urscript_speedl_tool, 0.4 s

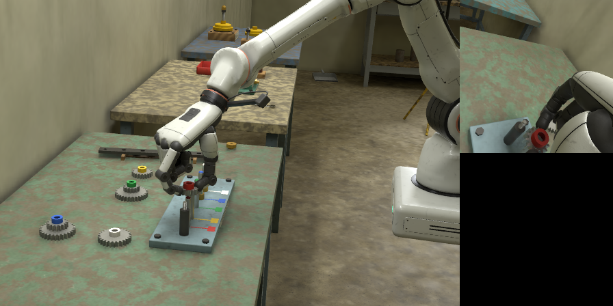R -64 535 1301, 1 99 -10, -77 -6 -63, 18, tips 24 40 154, 25 93 156, 9 64 89, -15 61 80, -31 60 72. Base. Camera 628, 2 32 95, 100 -5 0

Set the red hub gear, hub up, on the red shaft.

speedl(in_tool([-0.006, -0.004, 0.020, 0.02, 0.01, 0.00]), a=5)
rq_move(251)
set_thumb([0.000, 0.000, 0.000])
set_index([0.000, 0.000, 0.000])
set_middle([0.000, 0.000, 0.000])
set_ring([0.000, 0.000, 0.000])
set_little([0.000, 0.000, 0.000])
set_base([0.000, 0.000, 0.000])
